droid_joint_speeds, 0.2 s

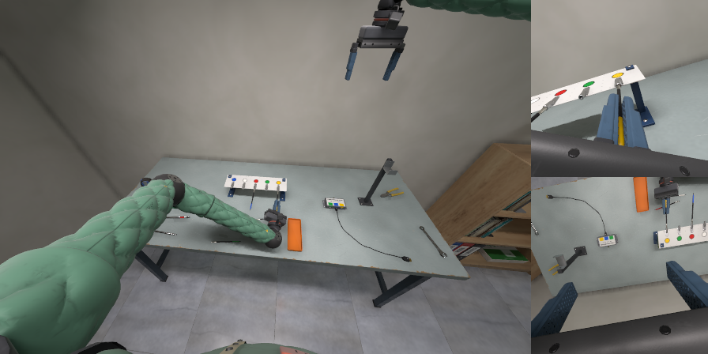R joints 124 47 -107 93 -67 97 -136, 800 -298 742, 0 0 -100, 0 100 0, 110. L joints 67 16 -126 90 -35 -90 -81, 784 -36 121, 99 -10 8, -5 -86 -50, 5. Torso joints 915. Camera 151 -1 881, 74 3 -67, 4 -100 0

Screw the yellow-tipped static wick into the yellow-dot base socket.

[0.00, 0.00, 0.00, 0.00, 0.00, 0.00, 0.00, 0.00, 0.38, -0.23, -0.54, 0.08, 0.46, -0.05, -1.76, 1.00, -0.001]
